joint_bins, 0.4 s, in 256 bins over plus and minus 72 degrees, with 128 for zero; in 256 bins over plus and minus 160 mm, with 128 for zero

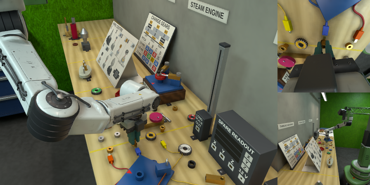R joints 79 74 -112 103 -111 73 -78, 685 -153 33, 0 0 -100, -95 -32 0, 15. Torso joints 528. Base. Camera 477 -788 683, 29 79 -54, 94 -34 0

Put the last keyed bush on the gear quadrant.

126 135 136 142 135 137 136 21 128 128 128 128
